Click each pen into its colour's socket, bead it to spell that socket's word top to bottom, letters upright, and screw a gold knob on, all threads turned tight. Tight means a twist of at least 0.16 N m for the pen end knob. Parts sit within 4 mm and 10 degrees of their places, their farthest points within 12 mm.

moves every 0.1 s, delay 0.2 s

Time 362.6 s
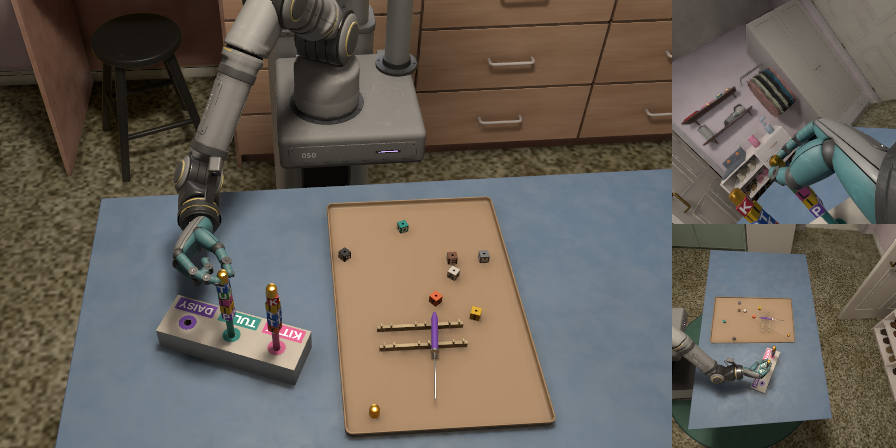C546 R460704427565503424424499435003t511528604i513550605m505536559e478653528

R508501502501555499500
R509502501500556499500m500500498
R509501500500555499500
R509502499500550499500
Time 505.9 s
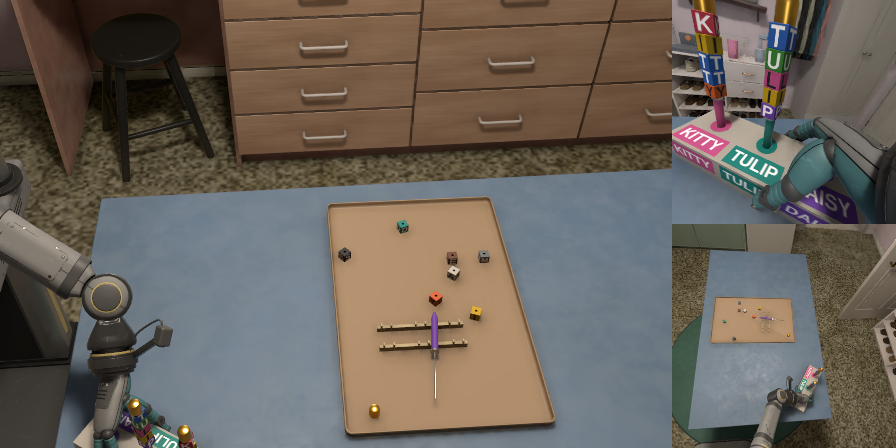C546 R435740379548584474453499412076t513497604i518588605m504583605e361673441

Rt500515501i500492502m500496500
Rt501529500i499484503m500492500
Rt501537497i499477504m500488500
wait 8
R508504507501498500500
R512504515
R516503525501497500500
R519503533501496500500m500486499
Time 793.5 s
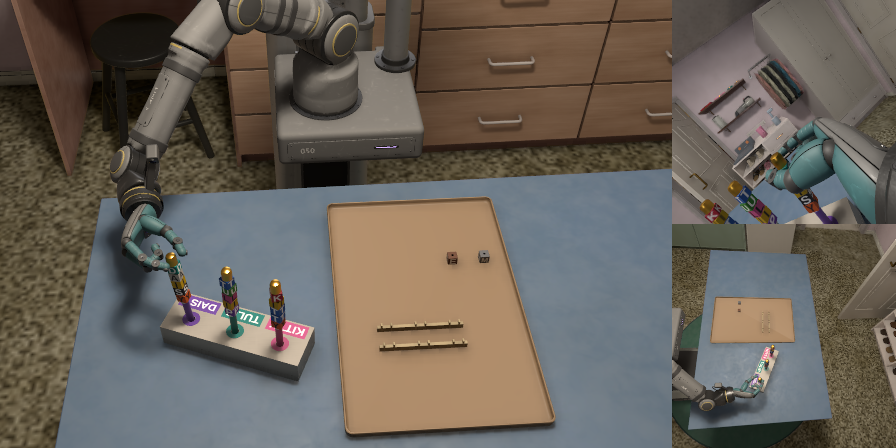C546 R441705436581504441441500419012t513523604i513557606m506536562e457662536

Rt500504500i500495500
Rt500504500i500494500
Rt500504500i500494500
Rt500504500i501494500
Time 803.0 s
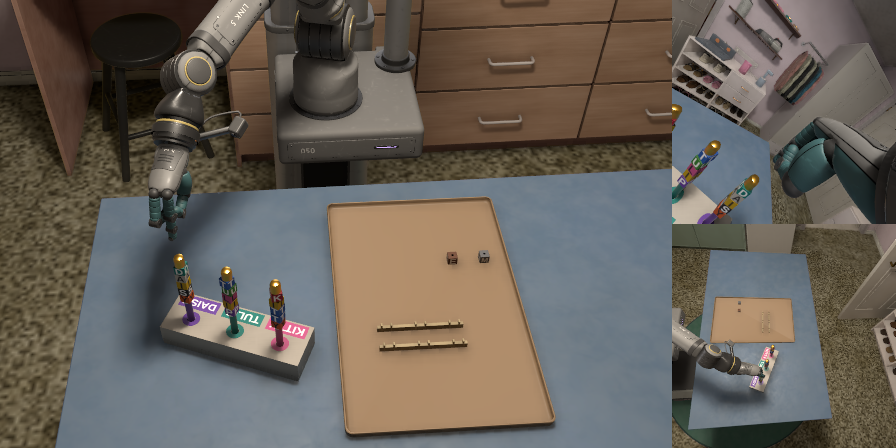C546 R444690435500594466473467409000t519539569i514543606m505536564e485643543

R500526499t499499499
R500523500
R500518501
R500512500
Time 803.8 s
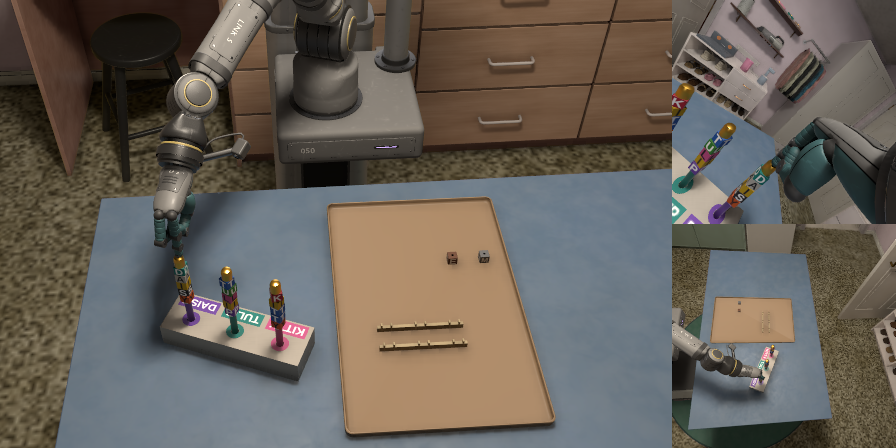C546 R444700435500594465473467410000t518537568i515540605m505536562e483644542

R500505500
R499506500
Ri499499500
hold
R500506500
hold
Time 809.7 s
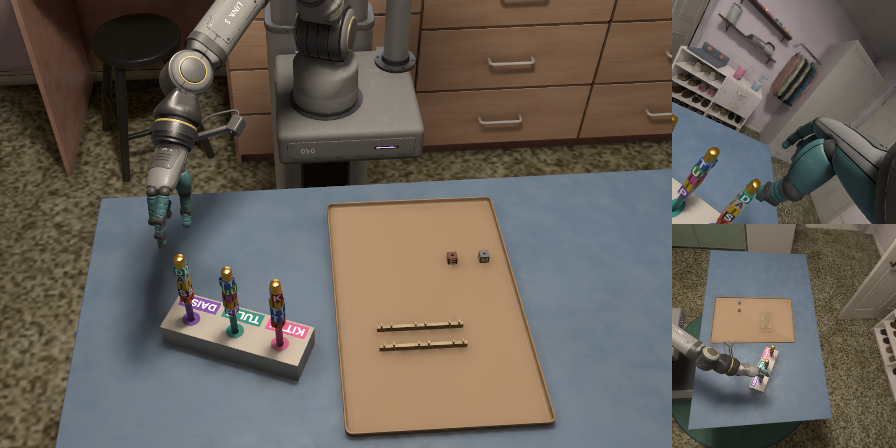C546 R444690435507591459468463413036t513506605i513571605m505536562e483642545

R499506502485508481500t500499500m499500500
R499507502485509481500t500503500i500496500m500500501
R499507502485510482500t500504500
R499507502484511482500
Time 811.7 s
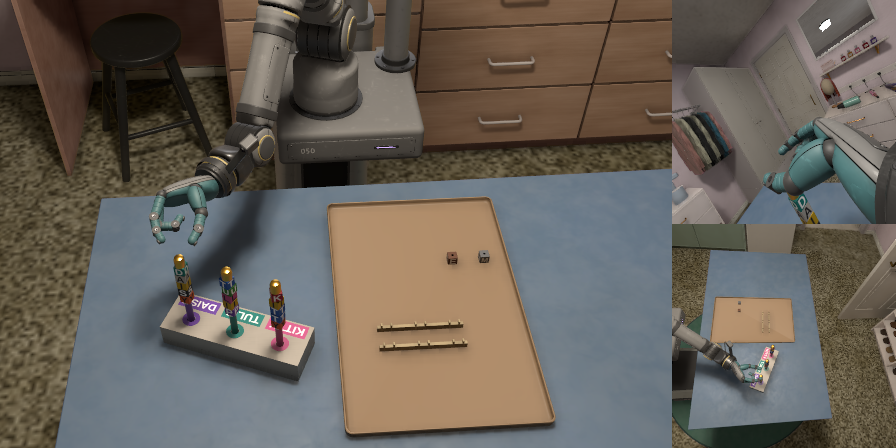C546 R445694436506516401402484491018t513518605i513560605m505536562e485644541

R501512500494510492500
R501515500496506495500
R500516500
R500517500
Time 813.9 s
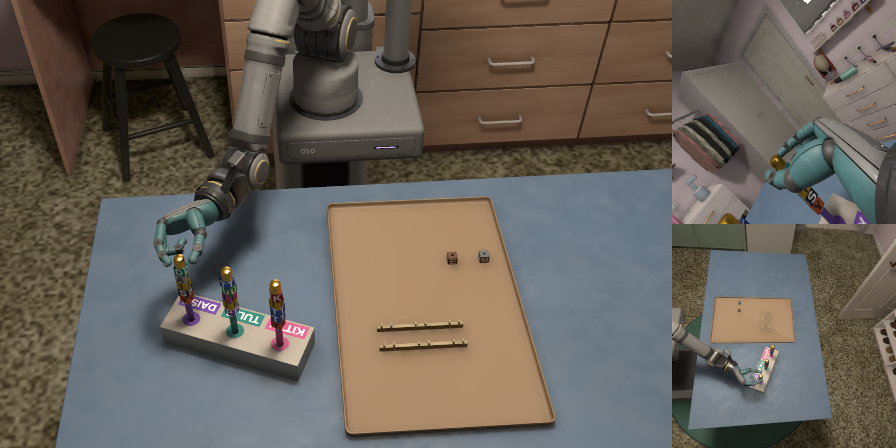C546 R444704435519504402402500481011t513523604i513556605m505537562e480649535

R496503499500474500500
R497502499500474500500
R497502499500474500500
R497502498500474500500
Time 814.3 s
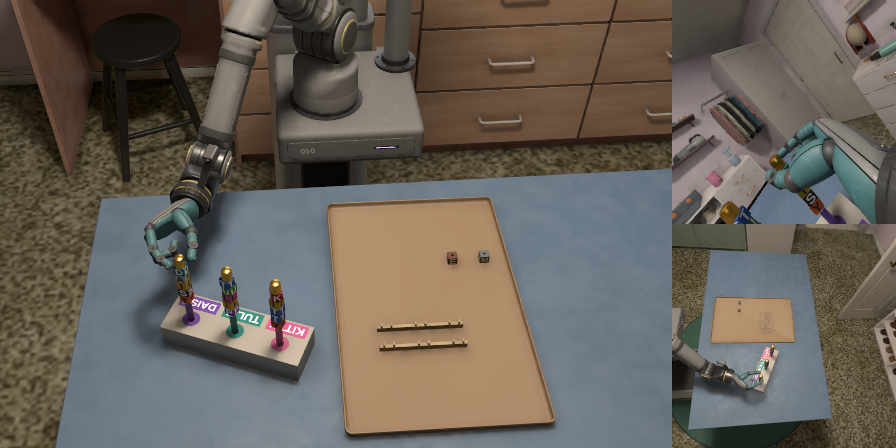C546 R444705435545504411411500455011t512523604i513556605m505536562e472651536

R497502498500475500500
R498503498501479500500
R499503499501486500500
hold
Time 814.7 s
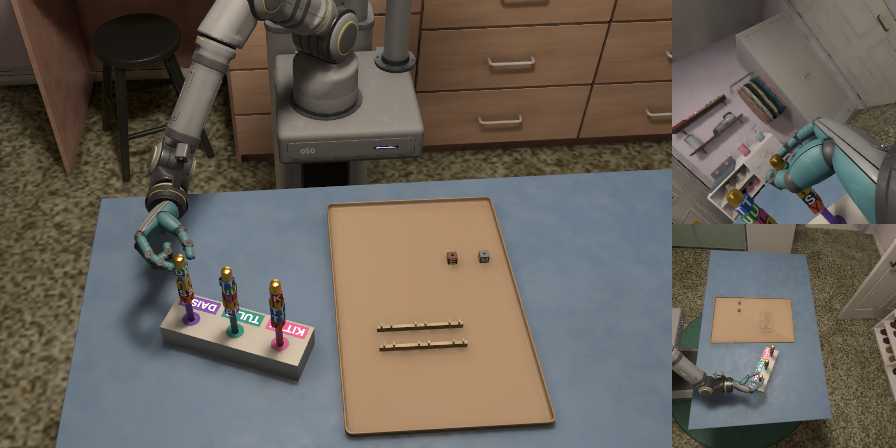C546 R444705435568503427427499432011t512523604i513556605m505536562e465656535

hold
hold
hold
hold
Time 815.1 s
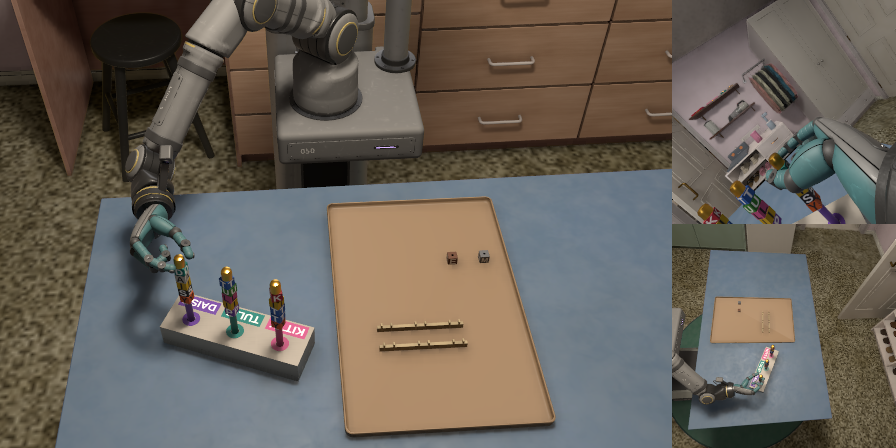C546 R444705435576504435435500424011t512523604i513556605m505536562e462659534

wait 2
R500500500t500505500i500496500
hold
Ri500496500
Rt500504500
Rt500504500i500501500
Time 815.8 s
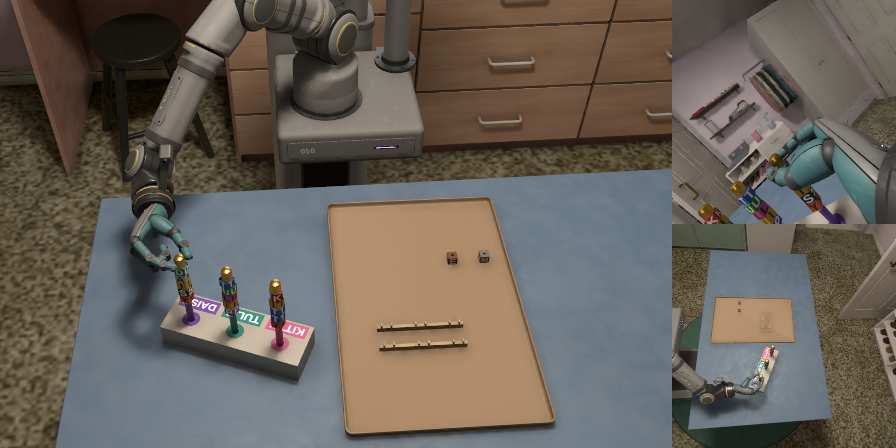C546 R444705435576504435435500424006t512527604i513554605m505536562e463659534

Rt500504500i500501500
Rt501506498i501492498
R500501500t502517493i504478492m500500498
Rt504528485i506469484m500500497
Rt505530483i506468482
Rt504530483m500500497
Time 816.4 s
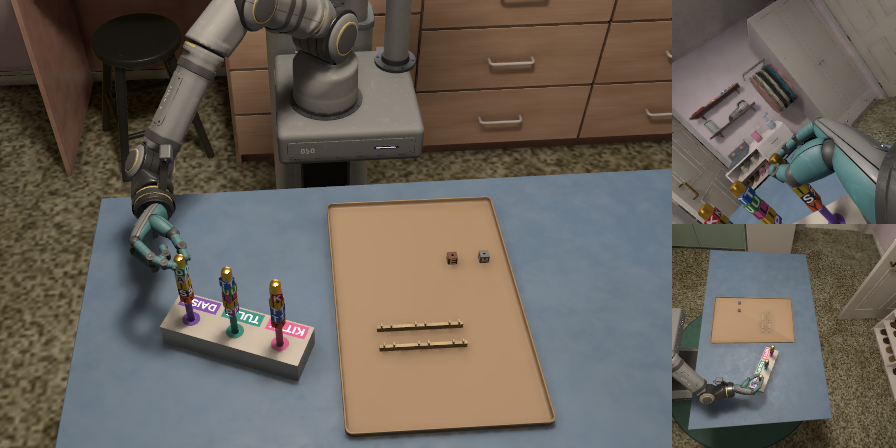C546 R444705435576504435435500424001t513530604i515552605m505537561e463659534

hold
Rm500500497
hold
hold
R501500501500506500500m500500498
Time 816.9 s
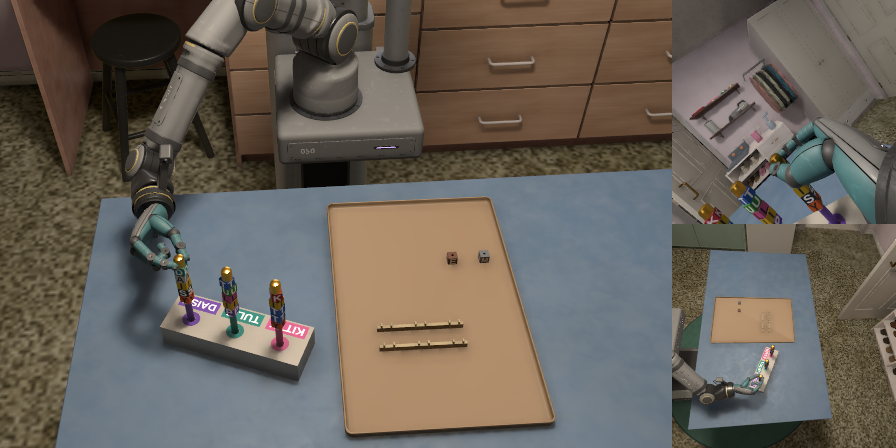C546 R444705435576504435435500424000t512531604i513552605m506537557e463659534

R501500501500511500500
R502501502500511500500
Rm500500498
R500501501
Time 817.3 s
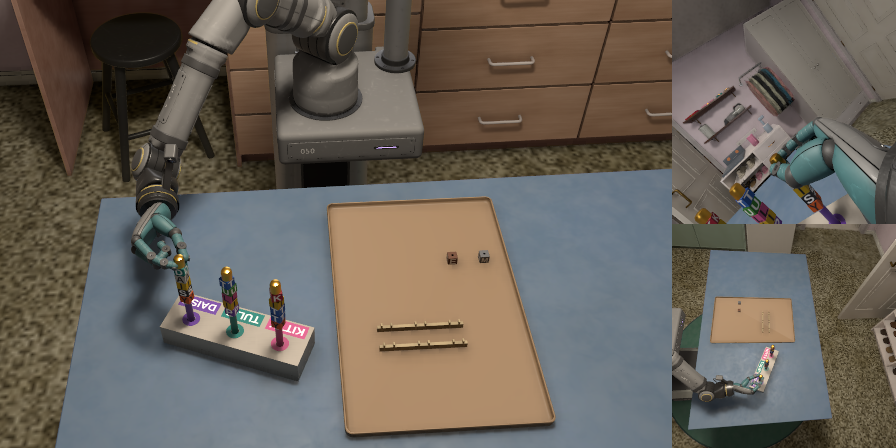C546 R444705435572504431431500428000t512531604i513552605m506537555e464658534

hold
hold
R500500501500506500500
R501500501500511500500
hold
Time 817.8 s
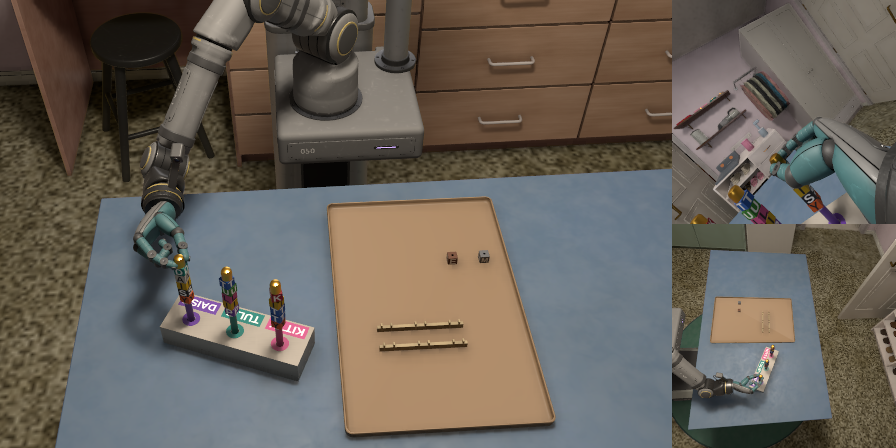C546 R444705435569504428428500431000t512532603i513552605m506537553e465656535

R501501501500507500500
hold
hold
hold
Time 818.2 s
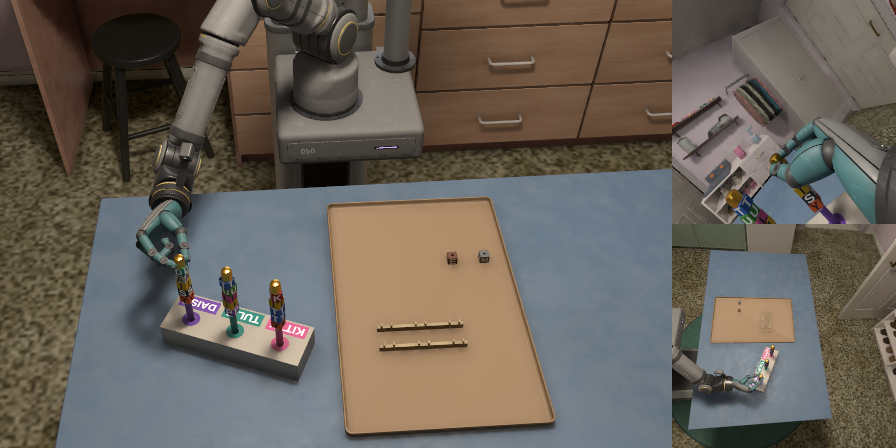C546 R444705435562504422422500438000t512531603i513552605m506537553e467654536

hold
R501500501499507500500
R501500501499514500500
R502501501500514500500
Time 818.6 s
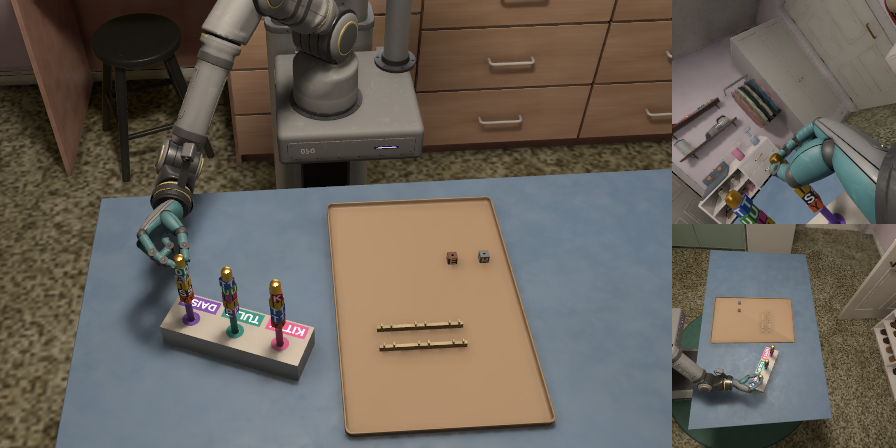C546 R444705435561504421421500439000t512531604i513552605m506537553e467654536

hold
R500501501
hold
hold
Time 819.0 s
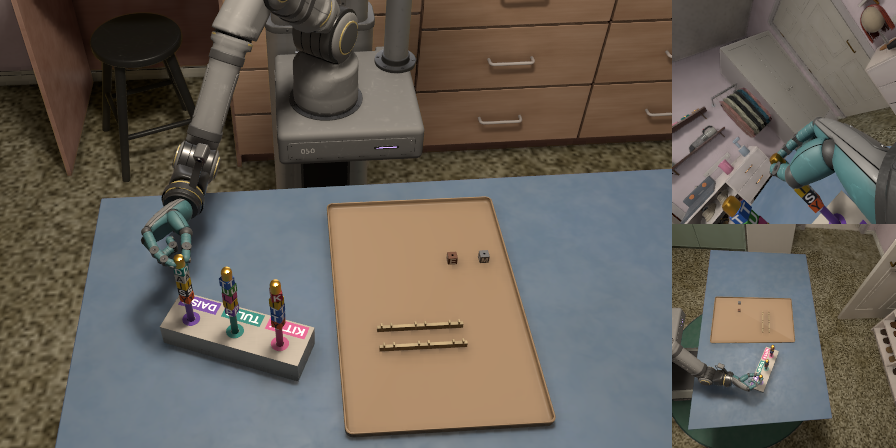C546 R444705435550504414414500450000t512531603i513552605m506537553e470652536

hold
R501500501499506500500
R501500501499511500500
R502500501500511500500t506529484m500501499
hold
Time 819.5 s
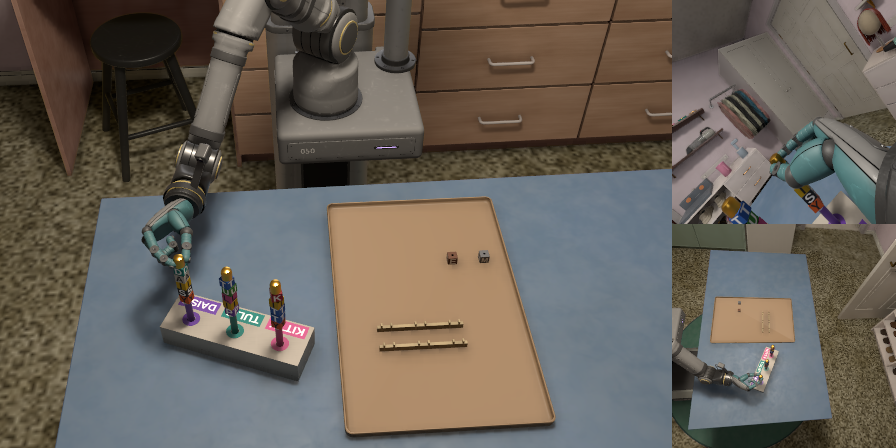C546 R444705435548503412412500452000t512531603i513552605m506537553e470652536

hold
hold
hold
hold
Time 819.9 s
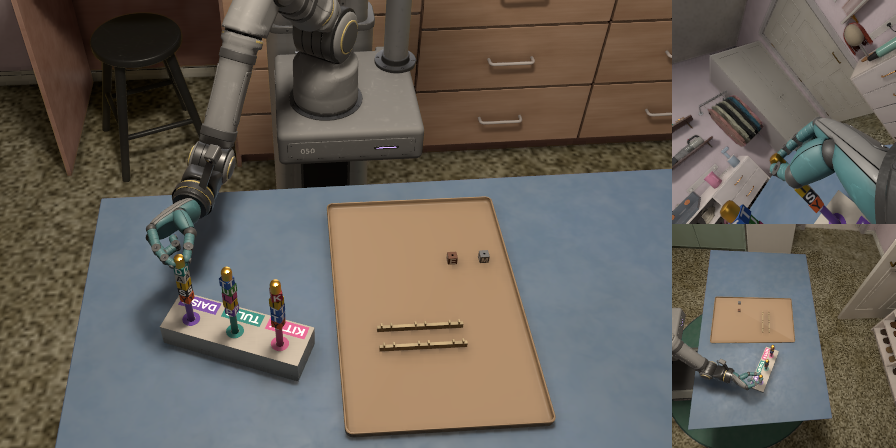C546 R444705435541504409409500459001t512532603i513552605m506538552e473650537

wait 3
R499500501
hold
hold
R500499501499506500500
R501499501499511500500
R502500501500511500500
hold
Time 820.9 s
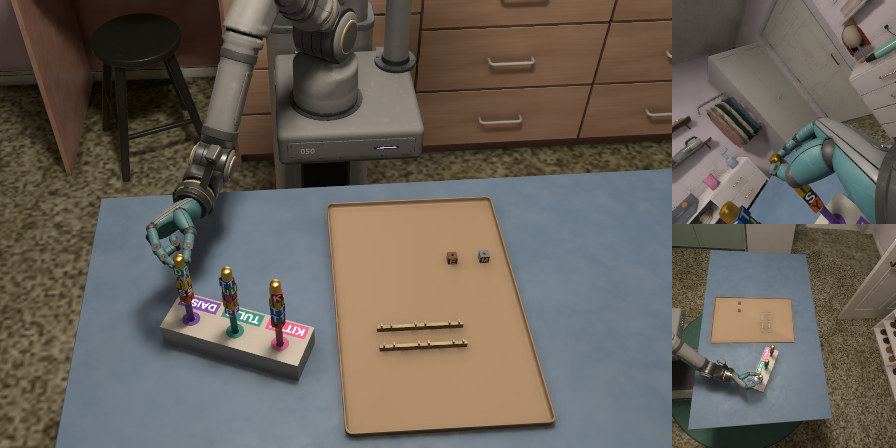C546 R444705435538503408408500462001t512531603i513552605m506538552e473650537

R500500501
hold
hold
hold
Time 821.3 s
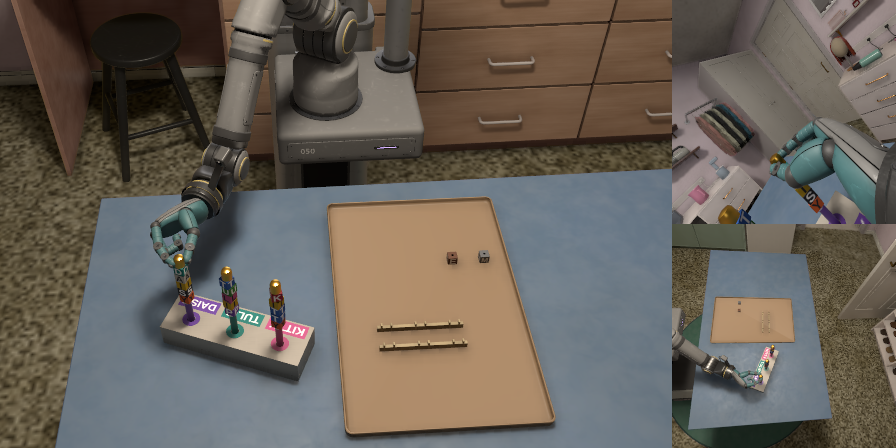C546 R444705435531504405405500469001t512532603i513552605m506538552e475650536

R501499501499506501500
R502499501499511501500
R502500501499511500500
R501500501500507500500
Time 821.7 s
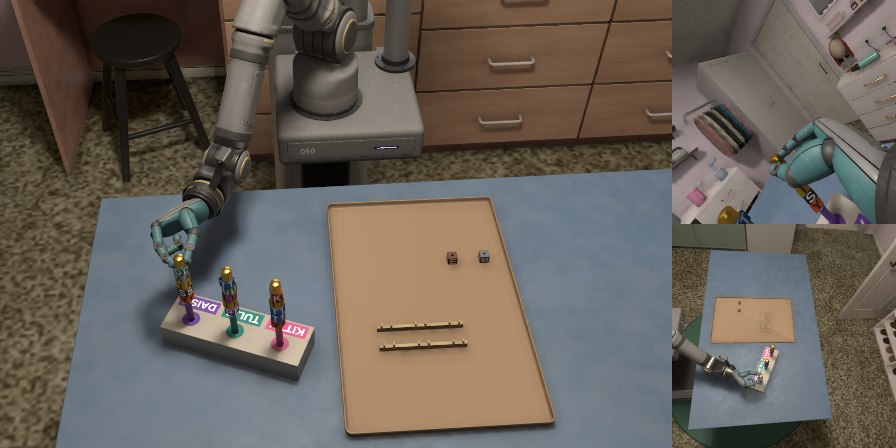C546 R444705435528504404404500472001t512532603i513552605m506538552e476650536

hold
hold
hold
hold
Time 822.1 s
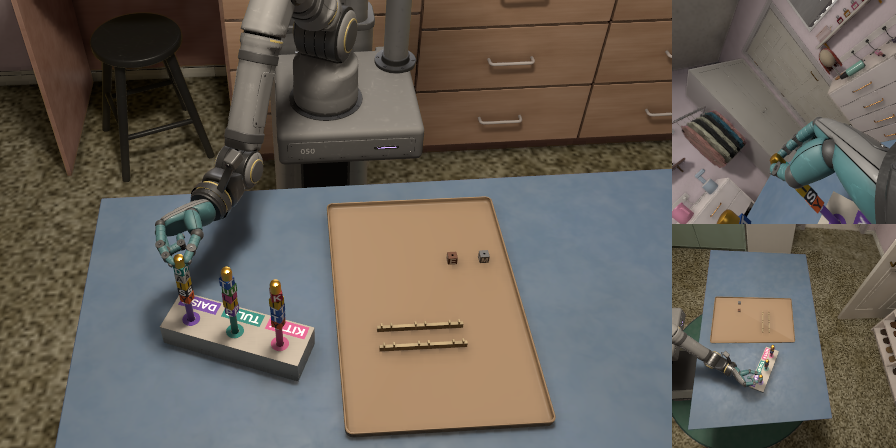C546 R444705435521504402402500479001t512532603i513552605m506538552e478649536

R501499501500506500500
R501499501500511500500
R502499501500511500500
hold
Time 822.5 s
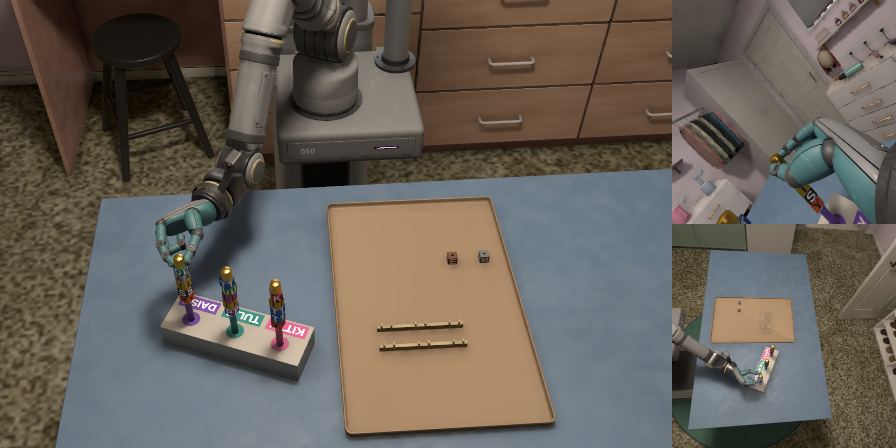C546 R444705435518504402402500482001t512532603i513552605m506538552e478649536

R500500501
hold
hold
R501500501499505500500
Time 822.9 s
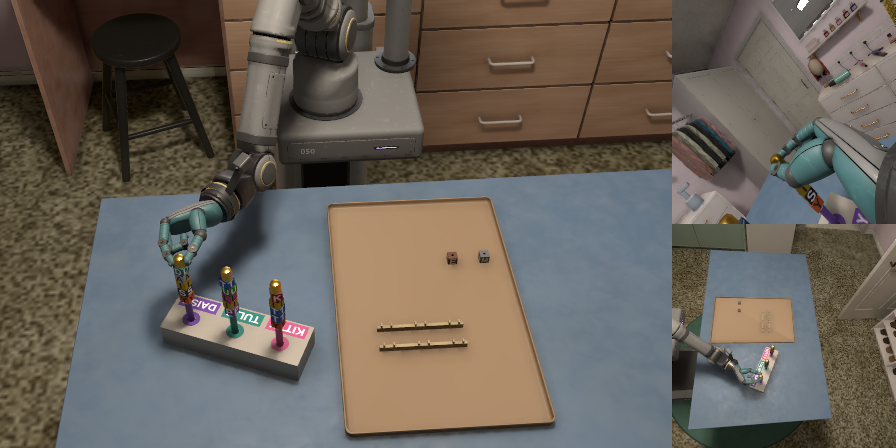C546 R445705435510504401401500490001t512532603i513552605m506538552e480649535

R501500501499508500500
R501500501500508500500t507529485
hold
R500500501500503500500
hold
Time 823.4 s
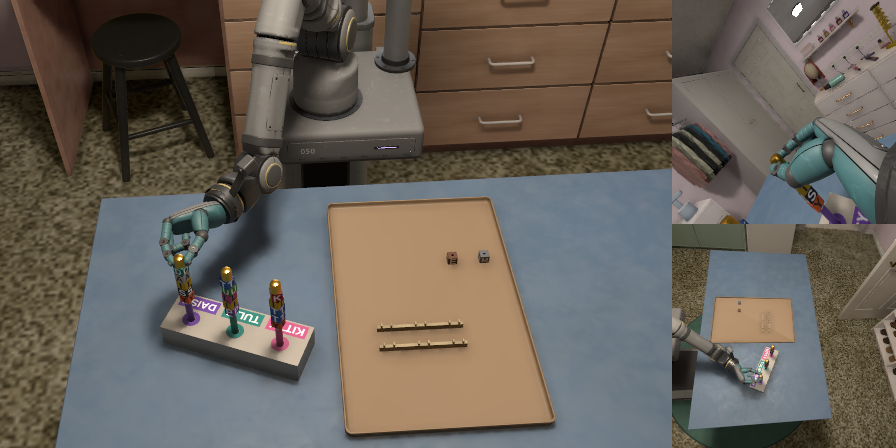C546 R445705435505503400400500495001t512532603i513552605m506538552e482650534

hold
hold
R501500501500505500500
R501500501500508500500
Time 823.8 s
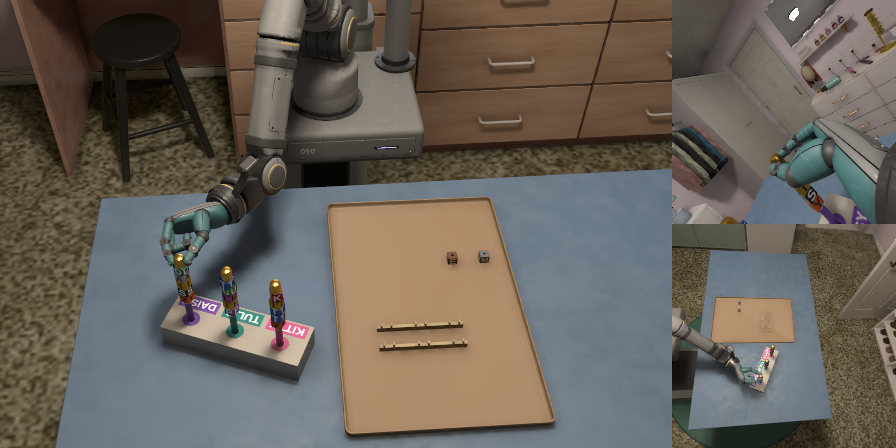C546 R445705435502504400400500498001t512532603i513552605m506538552e482650534

R502500501500508500500
hold
hold
hold
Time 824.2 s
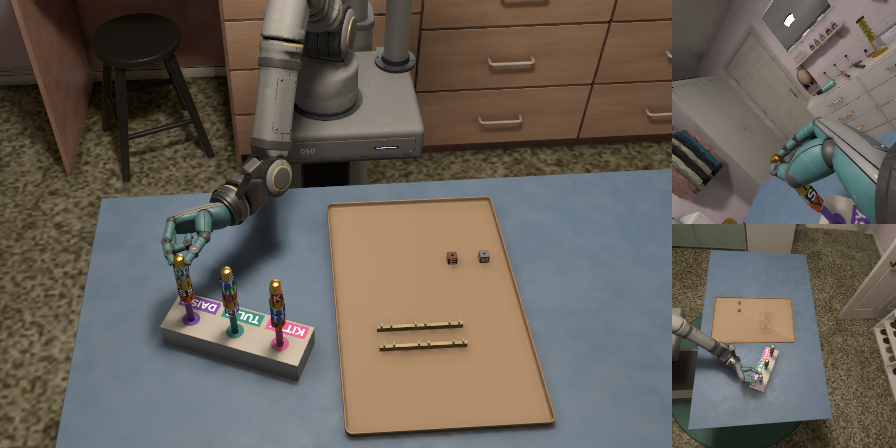C546 R445705435497504400400500503001t512532604i513552605m506538552e483650533

hold
R500499501500505501500
R501499501500509501500
R501499501500509500500
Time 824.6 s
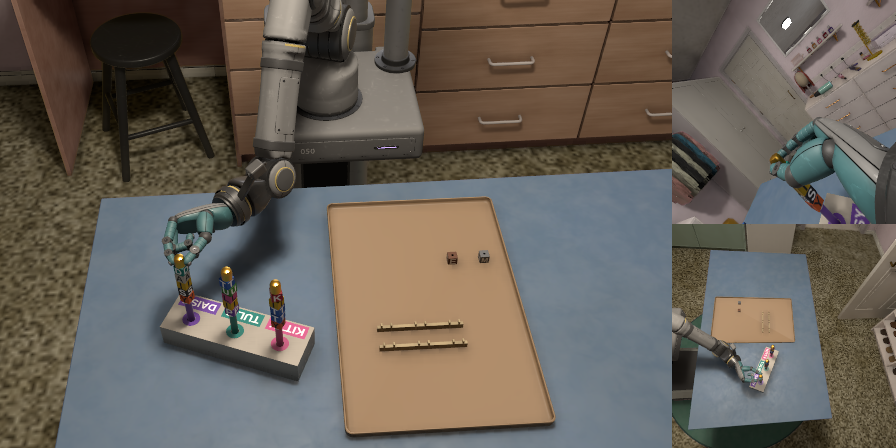C546 R445705435495504400400500505001t512532603i513552605m506538552e484650533

hold
hold
hold
hold
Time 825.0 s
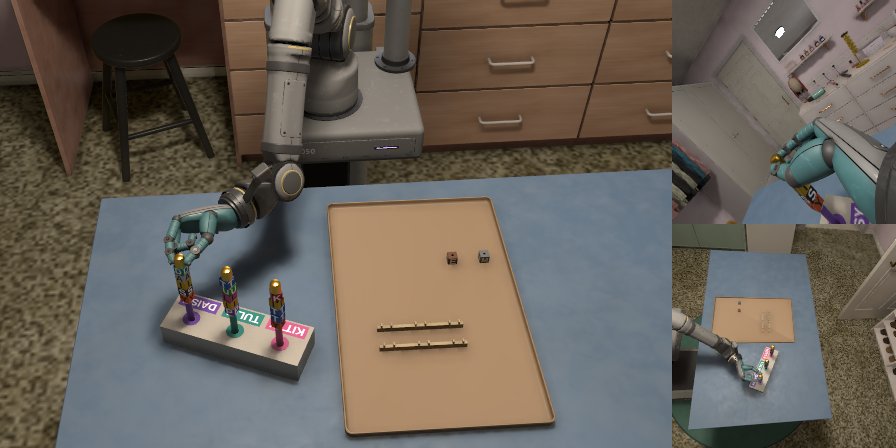C546 R445705435487504401401500513001t512532603i513552605m506538552e485651532

R499499501499497500500t506522490i505475488
R499499501499495501500t502508497i501491497
R498499501499494501500t500499500i500501500
R499500501500494500500t500499500i500501500
R499501501500495500500t501498500i500501500
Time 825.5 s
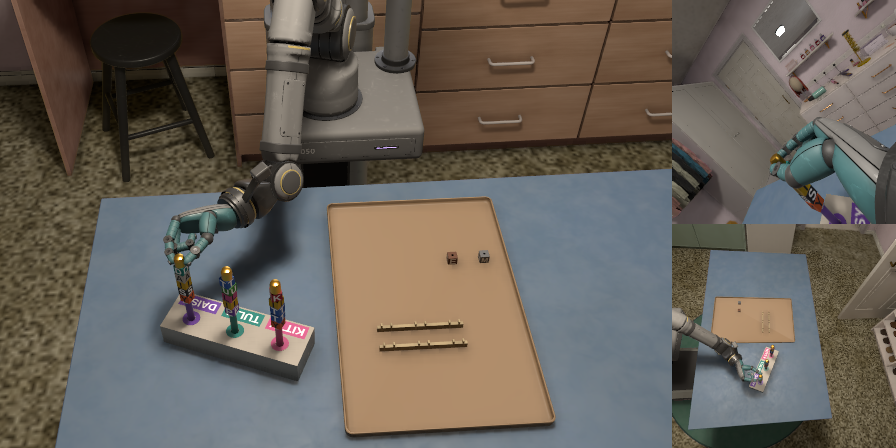C546 R445705435489504401401500511001t512531604i513553605m506538552e485651532

R499502500501494500500t501499500i500501500
R498502500500489500500t501497500i500503500
R496502500500482500500t501497500
R495502500500477500500t501496500m500500502
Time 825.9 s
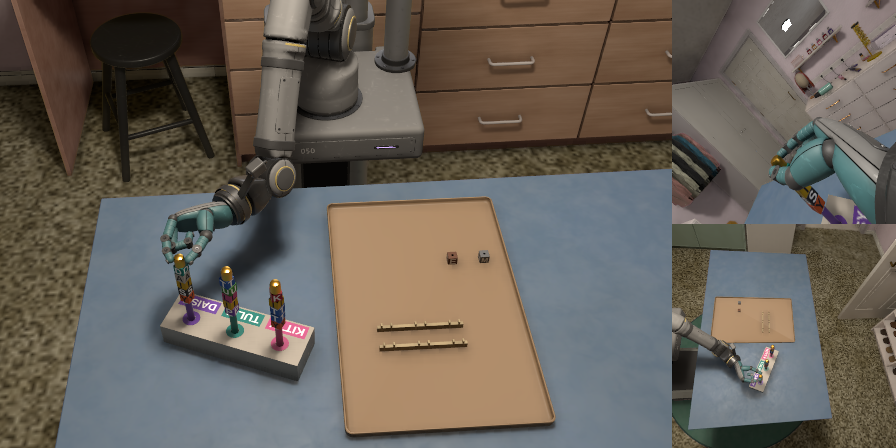C546 R445704436495503400400500505006t511528604i513555606m506538552e484650533

R495502500501475500500i500499500m500499505
R495502500501474500500t500497501m500498506
R496503500501475500500
R497503500501482500500m500499503
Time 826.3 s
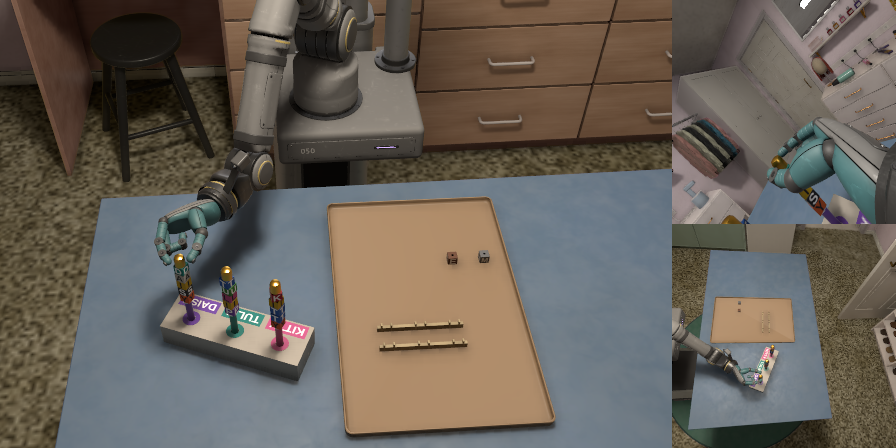C546 R444704435516503401401499484010t512524604i513557606m506537555e479649535

R499503500501489500500
Rt501500500m500500502
R500501500
Rm500500502
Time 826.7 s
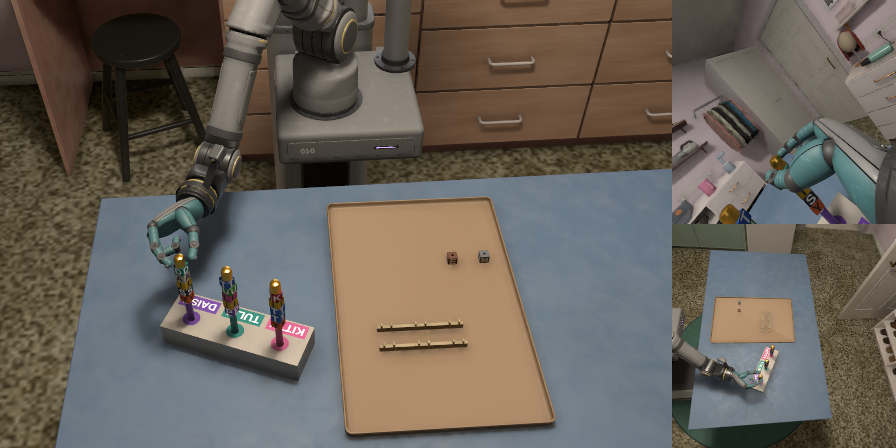C546 R444704435537504407407500463011t512522605i513556606m506535559e474650537

hold
Rm499501501
hold
Rm500501501
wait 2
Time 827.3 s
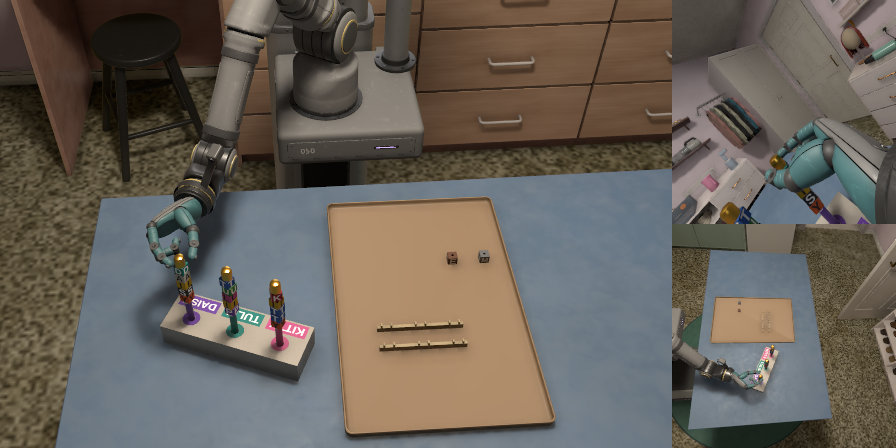C546 R444704436539504408408500461011t513523605i513556606m505536562e474650537

hold
hold
R500502499
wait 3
R500502500t500503500i500496500
Rt500506500i501494500
Ri501494500
R500502500t500505500i500499500
Rt500502499i500497499
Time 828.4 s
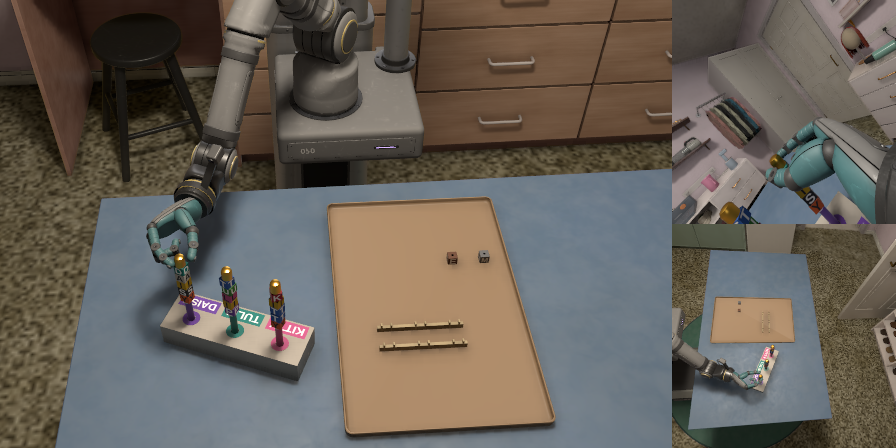C546 R444705435539504408408500461008t513525605i513554606m506536562e474650536

Rt501513496i502484495m500500499
Rt502524489i505472487m500500497
Rt504532483i507466480
R501501501500503500500i507467481m500500497
R500501502500509500500m500500497
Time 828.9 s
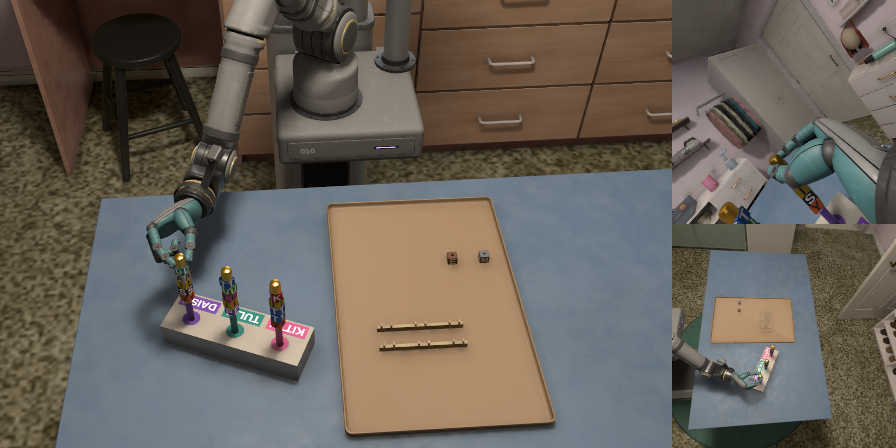C546 R444705435539504408408500461001t513530604i513551606m506537561e473650536

R500501502500511500500
R500501502500509500500m500500497
hold
Rt504528484i505478487m500500497
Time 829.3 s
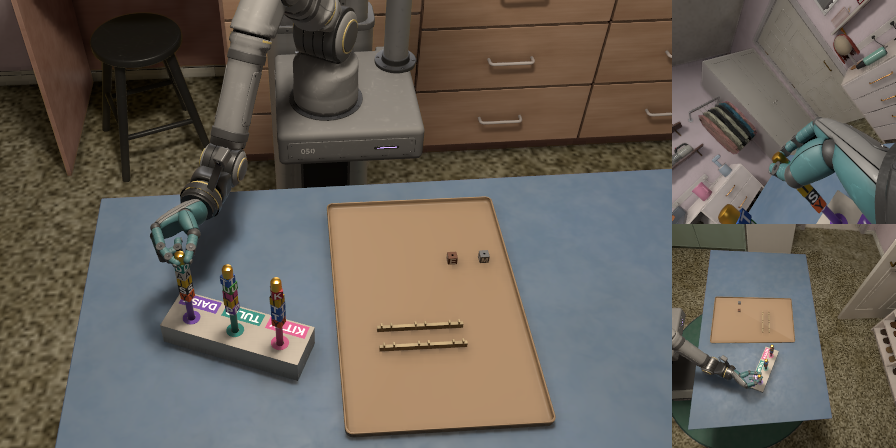C546 R445705435532504405405500468000t513532603i514546604m506537557e475650536

hold
hold
R499501500500500500500m500501498
hold
hold
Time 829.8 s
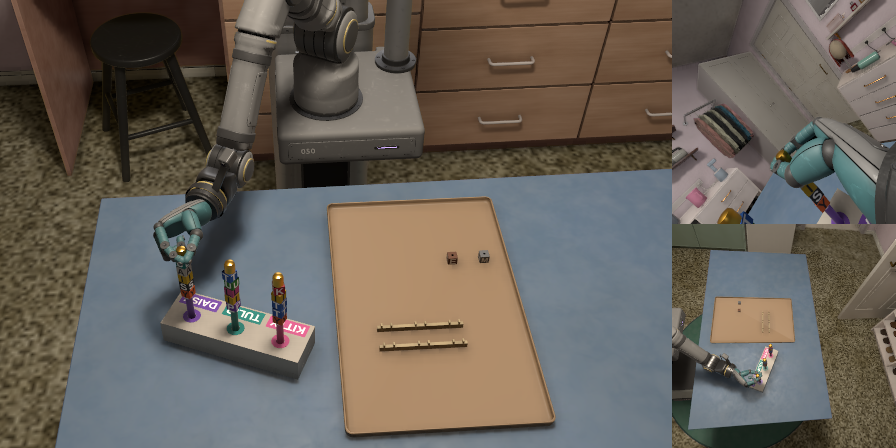C546 R445705435529504404404500471000t514534602i515541603m506537554e476650536

R498501502i505478486
hold
R499501500
R499501500
Ri505479487
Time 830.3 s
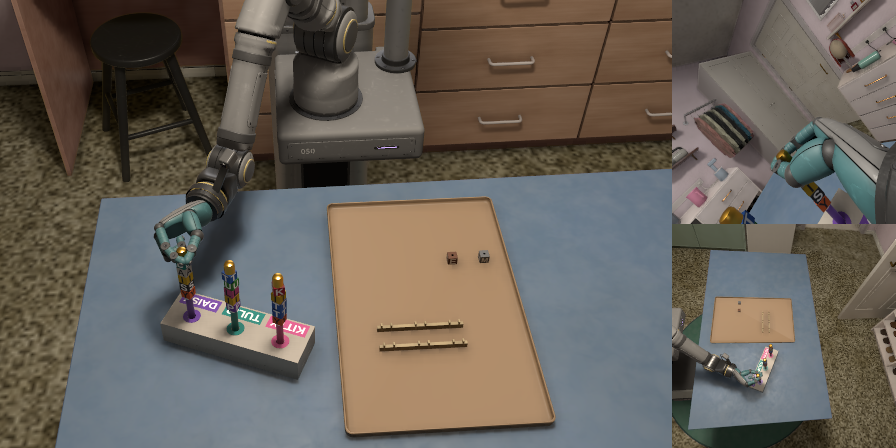C546 R446705434530504405404500470000t513535602i515541603m506538553e476650536

Rt504526484
Rt504525484i505480487
Rt503521487i504483489
R497501504500499500500t501507496i502494497
R494502506t500495500i501504501
R493502507500498500500t500494500i500504501
